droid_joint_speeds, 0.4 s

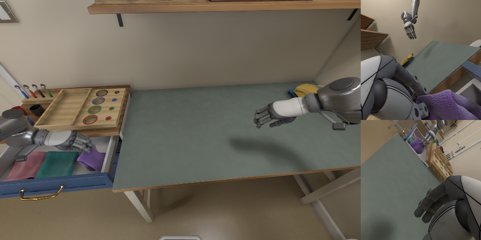R joints 77 94 -106 106 -22 36 65, 538 -340 956, 30 10 -95, 4 99 12, 39, tips 14 23 134, 25 79 135, 7 79 135, -11 79 131. L joints 20 74 -31 84 146 -71 -103, 506 420 824, 14 -47 -87, -3 88 -48, 0, tips 18 -49 132, 26 -64 136, 6 -62 135, -11 -56 131. Torso joints 701. Base. Head 0 46. Camera 135 1 1401, 69 0 -72, 0 -100 0

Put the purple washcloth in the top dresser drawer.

[0.00, 0.00, 0.00, 0.00, 0.00, 0.00, 0.00, 0.62, 0.000, 0.000, 0.000, 0.000, 0.000, 0.000, 0.000, 0.000, 0.000, 0.000, 0.000, 0.000, -0.01, -0.06, 0.03, -0.23, -0.03, -0.18, -0.11, 1.00, 0.000, 0.000, 0.000, 0.000, 0.000, 0.000, 0.000, 0.000, 0.000, 0.000, 0.000, 0.000, 0.000, 0.000, 0.000, 0.000, 0.00, 0.00]
